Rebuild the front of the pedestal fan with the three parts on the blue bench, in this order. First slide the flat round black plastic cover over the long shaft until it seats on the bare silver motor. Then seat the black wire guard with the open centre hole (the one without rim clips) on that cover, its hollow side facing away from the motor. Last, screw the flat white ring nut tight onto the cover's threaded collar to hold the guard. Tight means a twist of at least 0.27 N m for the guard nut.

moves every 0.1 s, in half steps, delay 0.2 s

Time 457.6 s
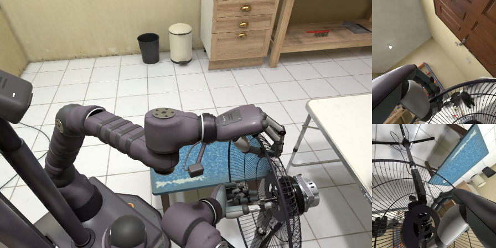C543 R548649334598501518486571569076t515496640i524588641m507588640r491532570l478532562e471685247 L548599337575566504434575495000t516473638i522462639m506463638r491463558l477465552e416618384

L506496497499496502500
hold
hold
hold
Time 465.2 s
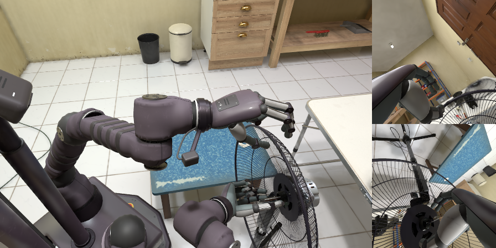C543 R553649335598501518487571570076t515497640i524588641m506588640r491532570l478532562e474684248 L545589337574567506433574493034t515483639i524434640m506434641r491468570l478468562e419620377

R418500486e456522489
R437498490e467514493
R456498493
R474498497
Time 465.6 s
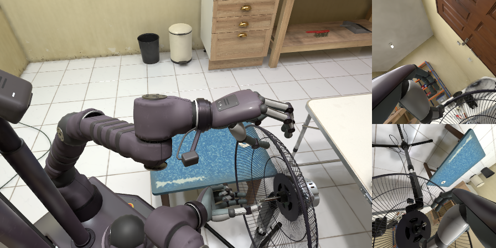C543 R538649332598500518487571570076t515497640i524588641m506587640r491532570l478532562e467688246 L545589336574567506433574493034t515483639i524434640m506434641r491468570l478468562e419620377

hold
hold
hold
hold
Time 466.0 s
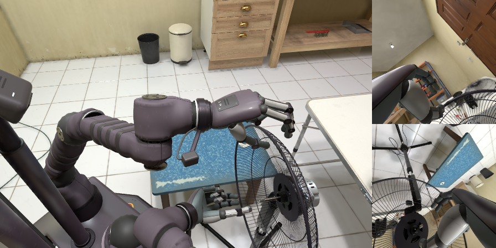C543 R534649332598501518487571570076t515497640i524588641m506587640r491532570l478532562e463689246 L545589336574567506433574493034t515483639i524434640m506434641r491468570l478468562e419620377

Rt500497500i499503501m500494498
Rt500491500i496510501m499474488
Rt500484499i493517500m499458468
Rt500484498i492517499m500459454
Rt500489498i495511499m502477457
Rt500495498
